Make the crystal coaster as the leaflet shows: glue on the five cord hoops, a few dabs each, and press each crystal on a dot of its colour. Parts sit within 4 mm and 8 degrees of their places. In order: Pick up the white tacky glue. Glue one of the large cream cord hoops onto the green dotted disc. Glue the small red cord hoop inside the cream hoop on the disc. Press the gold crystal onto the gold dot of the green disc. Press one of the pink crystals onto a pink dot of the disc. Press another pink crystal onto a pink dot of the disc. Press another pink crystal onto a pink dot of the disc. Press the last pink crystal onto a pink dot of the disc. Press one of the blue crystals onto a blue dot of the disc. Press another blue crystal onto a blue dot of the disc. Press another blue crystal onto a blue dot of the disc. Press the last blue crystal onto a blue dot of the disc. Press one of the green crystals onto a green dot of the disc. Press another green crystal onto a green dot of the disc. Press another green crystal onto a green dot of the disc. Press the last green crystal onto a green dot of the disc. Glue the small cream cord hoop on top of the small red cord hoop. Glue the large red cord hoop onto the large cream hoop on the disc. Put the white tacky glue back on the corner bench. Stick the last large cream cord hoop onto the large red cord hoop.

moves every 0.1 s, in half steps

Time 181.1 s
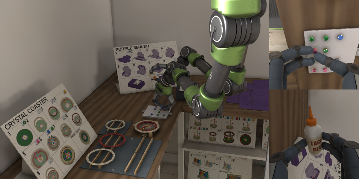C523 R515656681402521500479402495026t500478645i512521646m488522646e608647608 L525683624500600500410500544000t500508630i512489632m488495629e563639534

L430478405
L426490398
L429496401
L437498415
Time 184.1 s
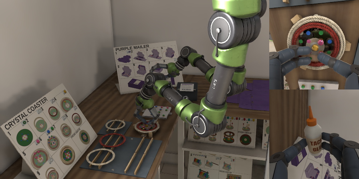C523 R515656681402521500479402495026t500478645i512521646m488522646e608647608 L504686590509599495411511543011t500515629i512486631m488487630e560645514

hold
hold
L503490497
L506476505t500502502
L519472540501500502500
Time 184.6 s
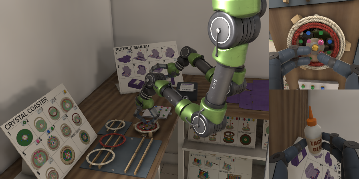C523 R515656681402521500479402495026t500478645i512521646m488522646e608647608 L504685590510599495411511543012t500515629i512486631m488486630e560645514

L533478584502500506500
L547488615502500506500
L553492628502500508500t500500499
Ri500495499m500492498 L554494632504500507500
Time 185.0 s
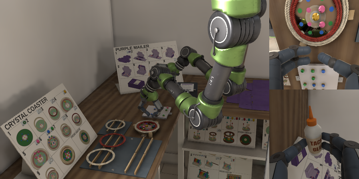C523 R515656681402521500479402495026t500478645i512521646m488522646e608647608 L510683606507600496410508543013t500516630i512486631m488486630e559642524

L554494630504500507500
L552494626506500506500
L551494620
L546494605504500505500
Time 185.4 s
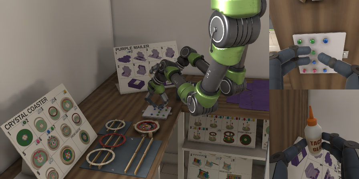C523 R515656681402521500479402495026t500478645i512522647m488522646e608647608 L519682628503600498410503543013t500515629i512486631m488486630e559635540

L539494589504500505500
L531498572
L525502559503500503500
L519516540
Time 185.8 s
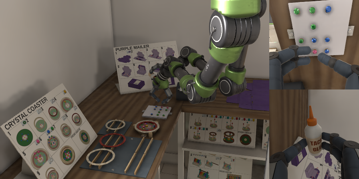C523 R515656681402521500479402495026t500478645i512522647m488522646e608647608 L524682642501600499410501543013t500515629i512486631m488486630e560628551

L512526524
L505534509
L503534503
L502530499
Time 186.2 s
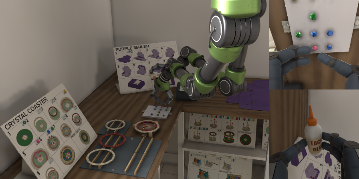C523 R515656681402521500479402495026t500478645i512522647m488522646e608647608 L526687646500600499410500543013t500515629i512486631m488486630e560626554

L501524497
L501514497
hold
hold
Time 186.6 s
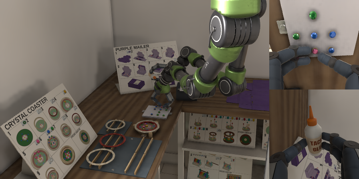C523 R515656681402521500479402495026t500478645i512522647m488522646e608647608 L526690646500600499410500543013t500515629i512486631m488486630e560625554

hold
hold
Lt500495500i500505500m500505500
L499498498
Li500505499m500505500
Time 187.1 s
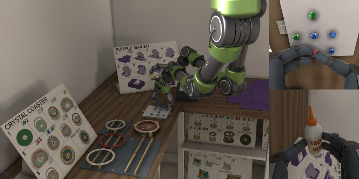C523 R515656681402521500479402495026t500478645i512522647m488522646e608647608 L526690646500600499410500543005t500512629i512489631m488490630e560625554

Lt500495500i500505499m500505500
Lt500495500i500501500m500505500
Lt500501500m500500499
L501496497t500499498i500502498m500500499
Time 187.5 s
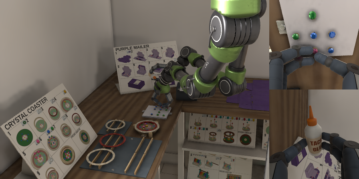C523 R515656681402521500479402495026t500478645i512522647m488522646e608647608 L525690646500600499410500543001t500509629i512490631m488493630e560625554

L501492497t500499498i500504498m500500499
L501482497t500497498
L501476497t500497499m500502500
L501480497
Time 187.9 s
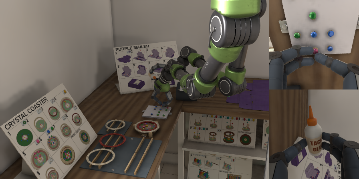C523 R515656681402521500479402495026t500478645i512522647m488522646e608647608 L526688646500600499410500543001t500510629i512490631m488494630e560626554

hold
Li500504498
hold
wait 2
L493476473
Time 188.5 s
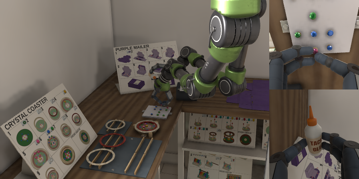C523 R515656681402521500479402495026t500478645i512522647m488522646e608647608 L526687646500600499410500543000t500509629i512490631m488495630e560626554

L484458444
L472460410
L464476388502502499500
L461490376
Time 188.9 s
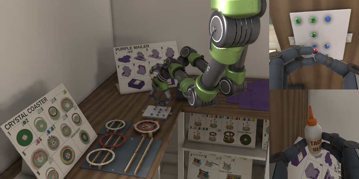C523 R515656681402521500479402495026t500478645i512522647m488522646e608647608 L522682634500600500410500544000t500509629i512490631m488495630e560633543

L461498372
L460498372
L460500372
L462498380
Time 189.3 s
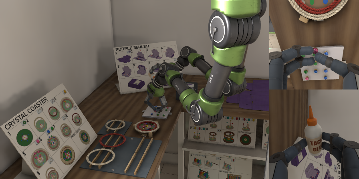C523 R515656681402521500479402495026t500478645i512522647m488522646e608647608 L516681616500600501410500544000t500509629i512490631m488495630e561642525

L467500389
L472500406
L477500419
L479500433
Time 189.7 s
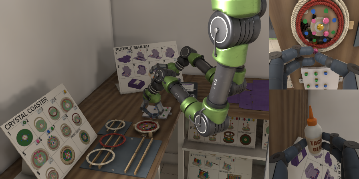C523 R515656681402521500479402495026t500478645i512522647m488522646e608647608 L510681596500600501410500544000t500509629i512490631m488495630e563646513

Ri500494498m500493498 L482500443
L484502450
L489504457
L492512467
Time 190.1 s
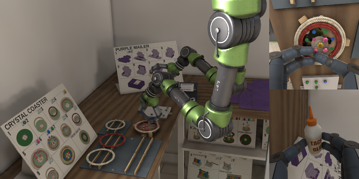C523 R515656681402521500479402495026t500478645i512521646m488522646e608647608 L507682588500600500410500544000t500509629i512490631m488495630e565647507

L495518477
L496522487
L498520494
L501514497
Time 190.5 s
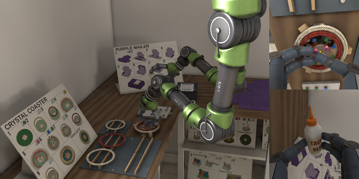C523 R515656681402521500479402495026t500478645i512521646m488522646e608647608 L506685585500600500410500544000t500509629i512490631m488495630e566647505

L501506497
hold
hold
Lt500498499i500503499
L501500497501498502500t500499500i500501500
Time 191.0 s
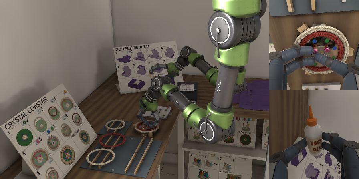C523 R515656681402521500479402495026t500478645i512521646m488522646e608647608 L506686585500600500410500544000t500509629i512490631m488495630e566647505

Lt500501500i500499500m500499500
L502498499497498499500t500503500i500498500m500497500
L500494500494500489500t500504500i500496500m500496500
L499488498490500482500t500505500m500493500
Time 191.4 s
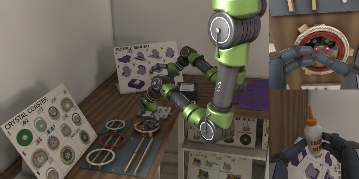C523 R515656681402521500479402495026t500478645i512521646m488522646e608647608 L506686585500600500410500543003t500511629i512489631m488493630e566647506

L505490488492500482500i500497499m500494501
L512494477i500499499m500495501
L514500477
L510504484
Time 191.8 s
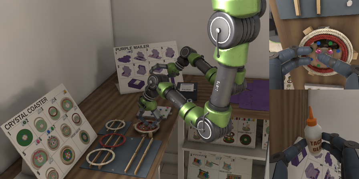C523 R515656681402521500479402495026t500478645i512521646m488522646e608647608 L507685583509599495410510543011t500515629i512486631m488487630e565647507

L506508492
L501512497
L500510500
hold
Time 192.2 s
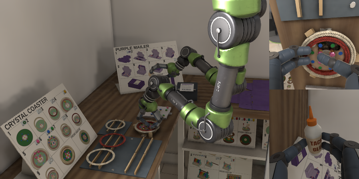C523 R515656681402521500479402495026t500478645i512521646m488522646e608647608 L508686582509599496410510543011t500514628i512486631m488486630e565647506

hold
L503504497t500502502
Lt500503503
hold
L503496497t500503503
L503482497t500503504
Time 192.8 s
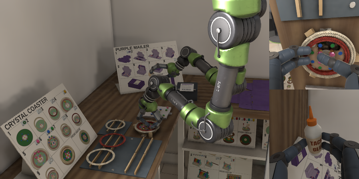C523 R515656681402521500479402495026t500478645i512521646m488522646e608647608 L508686582509599496410510543011t500514629i512486631m488486630e565647506

L510474520500500500500t500503503
L526476561501500504500
L541484596502500506500t500499499
L552492618502500506500t500499498
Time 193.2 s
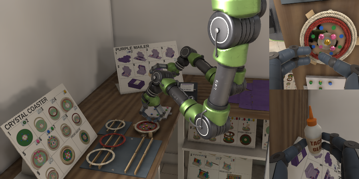C523 R515656681402521500479402495026t500478645i512521646m488522646e608647608 L511683590508600496410509543013t500517631i512486631m488486630e563646511

L556494623504500505500
L554494624504500505500t500499499
L554494624504500505500
L554494624504500505500
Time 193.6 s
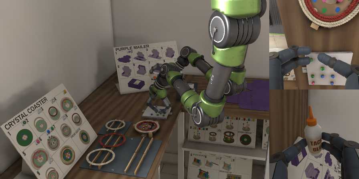C523 R515656681402521500479402495026t500478645i512521646m488522646e608647608 L520682614504600497410505543012t500515629i512486631m488486630e562642525

L553494620504500505500
L550496612504500505500
L544496599504500505500
L539496584
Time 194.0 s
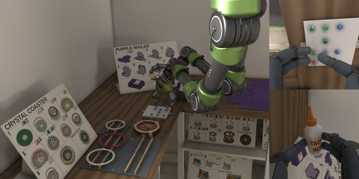C523 R515656681402521500479402495026t500478645i512521646m488522646e608647608 L528682632501600498410502543012t500515629i512486631m488486630e562635540

L532498569503500503500
L526502557
L520512542
L513522527503500501500
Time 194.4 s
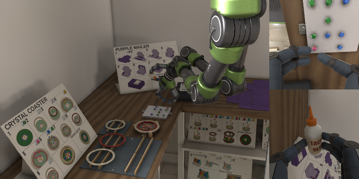C523 R515656681402521500479402495026t500478645i512521646m488522646e608647608 L533683642500600499410501543012t500515629i512486631m488486630e563630549

L506530513
L503534503
L502530499
L501526497
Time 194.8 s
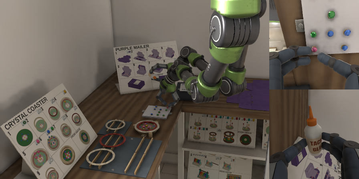C523 R515656681402521500479402495026t500478645i512521646m488522646e608647608 L533689644500600500410500543012t500515629i512486631m488486630e564629551

L501518497
hold
hold
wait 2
Lt500495500i500505500m500505500
